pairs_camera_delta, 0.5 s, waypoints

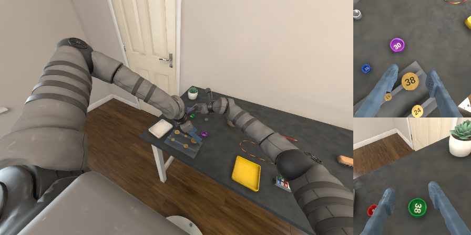R 114 -67 798, -49 -5 87, 80 -40 44, 60. L 106 94 644, 50 55 67, 23 66 -71, 52. Camera 592, 0 -73 -68

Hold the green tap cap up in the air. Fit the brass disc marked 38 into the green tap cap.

R: position x=-1 y=+17 z=+29 rotation rx=+1.8 ry=+1.6 rz=+2.8 | L: position x=+0 y=+0 z=+0
